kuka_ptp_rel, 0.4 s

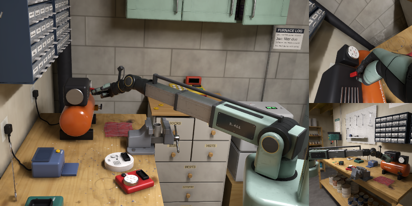R joints 25 93 161 155 18 -32 82, 912 -328 214, 89 38 -24, 25 -87 -43, 0, tips 15 42 123, 24 51 126, 6 50 125, -10 41 60. Torso joints 625. Camera 228 1160 738, 23 -92 -33, -97 -26 5

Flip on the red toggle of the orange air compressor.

PTP_REL {A1 0.05, A2 0.11, A3 0.0, A4 0.0, A5 0.02, A6 -0.13, A7 -0.02}
GRIP(0.1)
SET_thumb({thumb_x 1.2, thumb_y 15.7, thumb_z -7.1})
SET_index({index_x -2.5, index_y -7.1, index_z -3.6})
SET_middle({middle_x -1.2, middle_y -7.8, middle_z -4.5})
SET_ring({ring_x 0.0, ring_y 0.5, ring_z -1.9})
